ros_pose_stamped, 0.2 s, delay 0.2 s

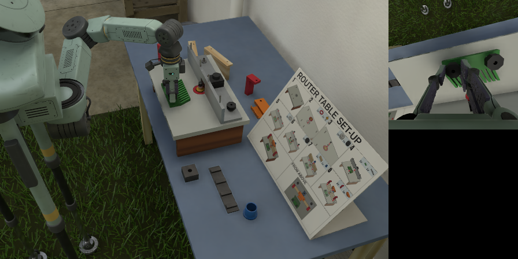R 577 118 165, 0 0 -100, 22 98 0, 32. Base. Camera 344 -894 1030, 21 67 -71, 96 -29 1
pose: {position: {x: 0.5771, y: 0.1178, z: 0.1649}, orientation: {x: 0.110, y: 0.994, z: -0.001, w: 0.000}}
gripper: {position: 0.0317}
base: {forward: 0.0000, left: 0.0000, turn_left: 0.000}

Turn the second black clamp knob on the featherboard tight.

pose: {position: {x: 0.5771, y: 0.1178, z: 0.1649}, orientation: {x: 0.301, y: 0.954, z: 0.000, w: 0.000}}
gripper: {position: 0.0467}
base: {forward: 0.0002, left: 0.0002, turn_left: 0.000}
